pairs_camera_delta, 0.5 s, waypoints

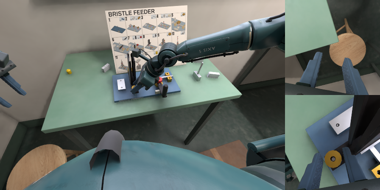R -34 -36 544, -56 45 69, 18 -75 64, 35. L -371 6 355, 0 64 77, -32 73 -61, 36. Base. Head -12 50. Camera 1257, 0 -64 -77

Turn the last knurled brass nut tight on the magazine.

R: position x=+0 y=+0 z=+0 rotation rx=-0.1 ry=-3.8 rz=-4.4 grip=-35 | L: position x=+0 y=+0 z=+0 | base forward=+0 left=+0 turn_left=+0.0
